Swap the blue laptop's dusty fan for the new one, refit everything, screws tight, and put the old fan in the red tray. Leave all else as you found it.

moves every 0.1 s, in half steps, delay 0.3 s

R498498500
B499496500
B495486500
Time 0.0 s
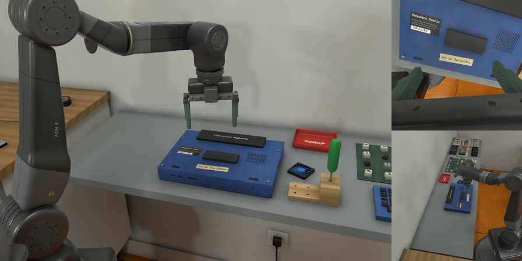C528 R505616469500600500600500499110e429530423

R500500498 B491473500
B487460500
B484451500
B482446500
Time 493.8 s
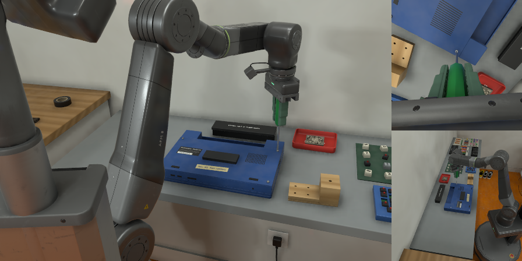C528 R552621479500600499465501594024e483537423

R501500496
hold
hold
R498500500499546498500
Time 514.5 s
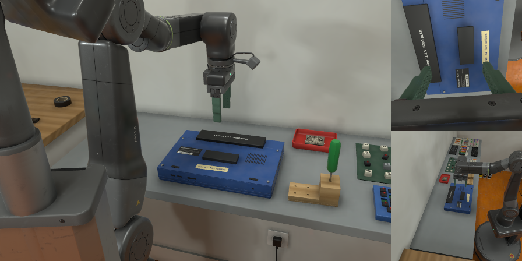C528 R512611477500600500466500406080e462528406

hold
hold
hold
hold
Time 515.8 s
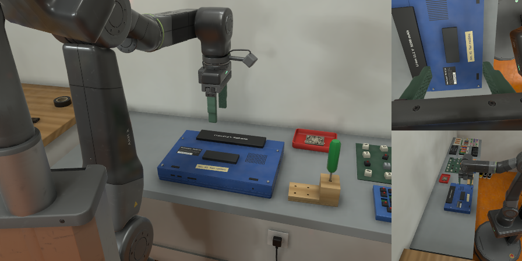C528 R509608469500600500466500406080e457526396

done
